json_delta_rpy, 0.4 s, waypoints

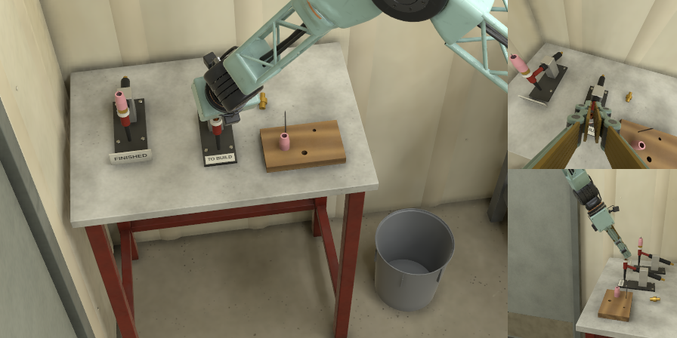R 667 766 172, 56 10 -82, 18 -98 0, 6. Camera -609 799 1593, 61 -5 -79, -13 -99 -3

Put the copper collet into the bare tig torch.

{"arm": {"position": {"x": -0.4, "y": -0.2, "z": -6.6}, "rotation": {"roll": 0.1, "pitch": 0.0, "yaw": 0.1}, "grip": 0.00}}
